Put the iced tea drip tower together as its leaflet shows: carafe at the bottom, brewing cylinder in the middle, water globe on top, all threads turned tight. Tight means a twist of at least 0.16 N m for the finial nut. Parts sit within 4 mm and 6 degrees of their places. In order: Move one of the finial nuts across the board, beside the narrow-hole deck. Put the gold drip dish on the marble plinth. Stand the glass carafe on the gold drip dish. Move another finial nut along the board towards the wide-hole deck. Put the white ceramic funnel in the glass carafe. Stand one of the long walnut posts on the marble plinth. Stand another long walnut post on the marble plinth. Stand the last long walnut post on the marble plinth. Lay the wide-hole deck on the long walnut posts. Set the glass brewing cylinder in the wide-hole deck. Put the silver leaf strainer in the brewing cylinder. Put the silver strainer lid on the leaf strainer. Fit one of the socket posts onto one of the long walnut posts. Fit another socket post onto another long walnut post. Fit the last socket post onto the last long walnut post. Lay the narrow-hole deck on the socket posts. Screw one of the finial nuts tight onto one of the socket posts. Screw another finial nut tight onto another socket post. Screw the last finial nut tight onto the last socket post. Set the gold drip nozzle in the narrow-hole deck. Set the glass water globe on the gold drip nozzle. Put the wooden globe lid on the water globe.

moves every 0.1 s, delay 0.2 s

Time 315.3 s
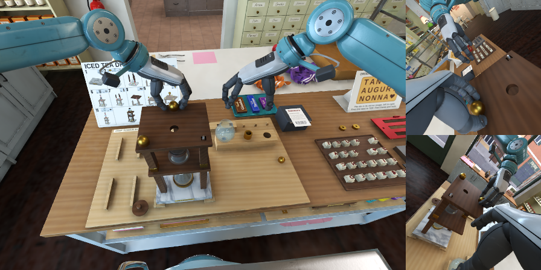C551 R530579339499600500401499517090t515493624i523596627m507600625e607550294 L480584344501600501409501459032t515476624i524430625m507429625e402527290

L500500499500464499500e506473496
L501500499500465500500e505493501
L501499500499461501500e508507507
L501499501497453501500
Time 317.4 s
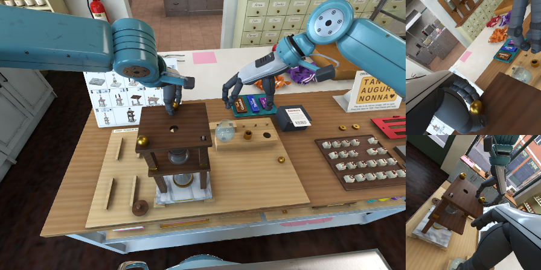C551 R530579339499600500401500517090t515493624i523596627m507600625e607550294 L480584343499600497489497401032t515476624i524430625m507429625e411519292

L500500500
hold
hold
hold
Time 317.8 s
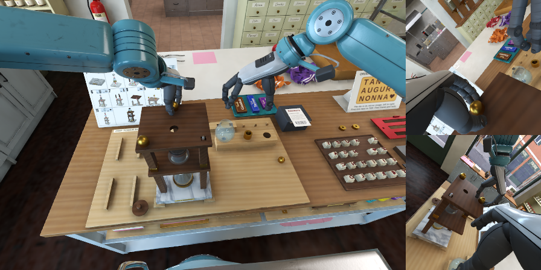C551 R530579339499600500401500517090t515493624i523596627m507600625e607551294 L480584343499600497489497401032t515476624i524430625m507430625e411519292

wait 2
L500499499503500499500
L499498499505500499500t500498500i500502500m500503500
L499498499504500499500t500492500i500508500m500509500
L500499499502500500500t500496500i500504500m500503500
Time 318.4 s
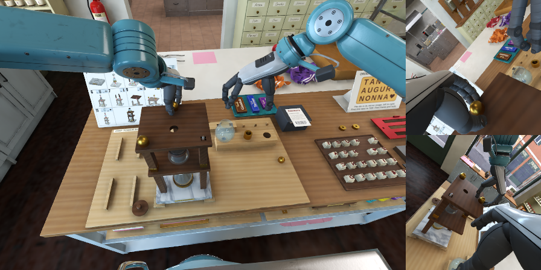C551 R530579339499600500401500517090t515493624i523596627m507600625e607550294 L480584343500600500489500401032t515476624i524430625m507430625e410519292

Lt501494499i500502499m500502499
L500500500t501488496i499504498m500504497
Lt502481494i499509497m499509496
hold
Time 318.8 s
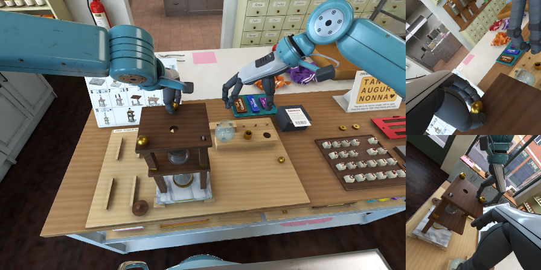C551 R530579339499600500401500517090t515493624i523596627m507600625e607550294 L480584343500600503489503401021t515470624i524434625m507434625e410519292

Lt501486496
Lt500489497i499506499m500507498
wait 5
L499499500
hold
L500499500
hold
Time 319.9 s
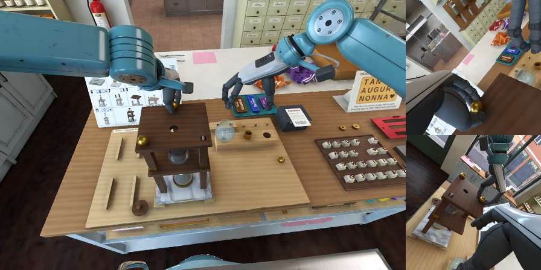C551 R530579339499600500401500517090t515493624i523596627m507600625e607550294 L480583343500600503489503401020t515469624i524435625m506435625e410519292

hold
L500499500500510500500
L500499500500520500500
L499499500500525500500
L499499501500525500500e486502493
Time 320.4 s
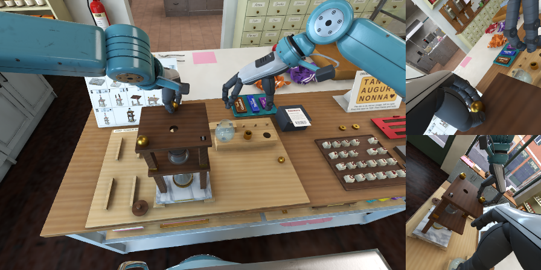C551 R530579339499600500401500517090t515493624i523596627m507600625e607550294 L480583343501600503470503405020t515469624i524435625m506435625e407520291

L499499501500524499500t500487496i499507498
L499499500500524499500
L500499500500524500500t500485495i498508498m500508497
L500499501500524500500t500483494i498509497m500509496
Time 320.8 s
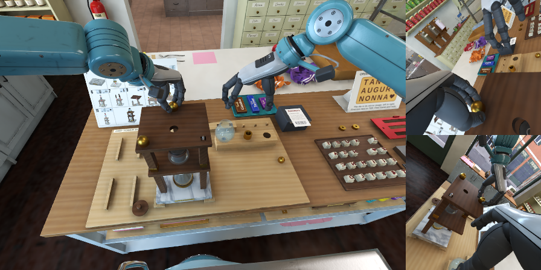C551 R530580339499600500401499517090t515493624i523596627m507600625e607551294 L480584343502600502442503419020t515469624i524435625m506435625e402522288

L500499500500518500500t499488496i499506498m500506497
L500499500501512500500t500487496
L500499500501509500500t500488496m500506498
L500499500500508500500
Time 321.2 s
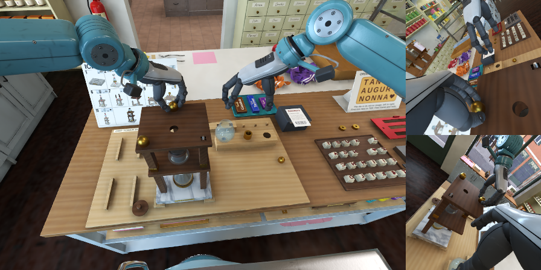C551 R530580339499600500401500517090t515493624i523596627m507600625e607551294 L480584344502600502421503438020t515470624i524436625m506435625e400525288

L500499500500508500500
L500499500500508500500
L500499500500508500500
L500499500500508500500e501502501
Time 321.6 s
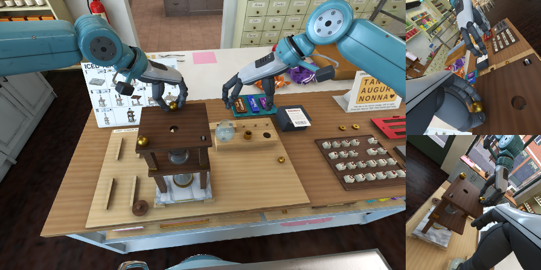C551 R530580339499600500401500517090t515493624i523596627m507600625e607551294 L480584344503600502415503447020t515470623i524435625m506435625e400528288

L500499500500508500500
L500499500500508500500
L500499500500508500500
L500499500500509500500
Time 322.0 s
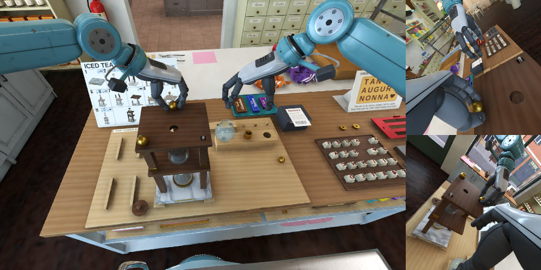C551 R530579339499600500401500517090t515493624i523596627m507600625e607550294 L480583343503600501410503457020t515470623i524435625m506435625e401529289

L500499500500515500500
L500499500500520500500
L500499501500517500500
L500499500500512500500
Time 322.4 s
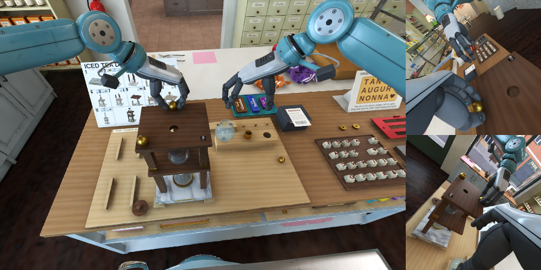C551 R530579339500600500401500517090t515493624i523596627m507600625e607550294 L480583343503600501403503477020t515470623i524435625m506435625e403534291

L501499500500509500500
L500499500500508500500
L500499500500508500500
L500499500500509500500
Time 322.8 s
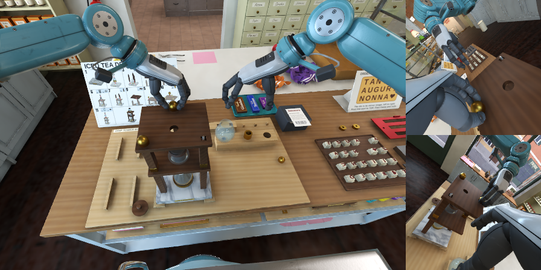C551 R530579339500600500401500517090t515493624i523596627m507600625e607550294 L480583344503600500400503494020t515470623i524435625m506435625e406536292

L500499500500515500500e513499506
L500499500500521501500
L501499501500524501500
L501499501500524500500t499488497
